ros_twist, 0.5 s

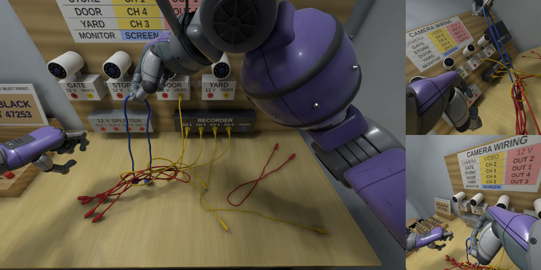R 445 123 360, -18 62 -76, 96 26 -1, 0, tips 18 38 107, 20 51 109, 7 45 62, -10 43 56. L 460 310 182, 39 -21 -90, -79 42 -44, 13, tips 17 -27 106, 17 -66 108, 6 -43 74, -10 -40 66. Base. Head 0 43. Camera 177 0 515, 74 0 -68, 0 -100 0

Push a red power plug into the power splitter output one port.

right_twist: {linear: {x: 0.026, y: -0.011, z: 0.055}, angular: {x: 0.04, y: 0.00, z: 0.14}}
right_gripper: {position: 0.000}
right_thumb: {thumb_x: 0.000, thumb_y: 0.000, thumb_z: 0.000}
right_index: {index_x: 0.000, index_y: 0.000, index_z: 0.000}
right_middle: {middle_x: 0.000, middle_y: 0.000, middle_z: 0.000}
right_ring: {ring_x: 0.000, ring_y: 0.000, ring_z: 0.000}
left_twist: {linear: {x: 0.000, y: 0.000, z: 0.000}, angular: {x: 0.00, y: 0.00, z: 0.00}}
left_gripper: {position: 0.013}
left_thumb: {thumb_x: 0.000, thumb_y: 0.000, thumb_z: 0.000}
left_index: {index_x: 0.000, index_y: 0.000, index_z: 0.000}
left_middle: {middle_x: 0.000, middle_y: 0.000, middle_z: 0.000}
left_ring: {ring_x: 0.000, ring_y: 0.000, ring_z: 0.000}
cmd_vel: {linear: {x: 0.000, y: 0.000}, angular: {z: 0.000}}
head: {pan: 0.00, tilt: 0.00}
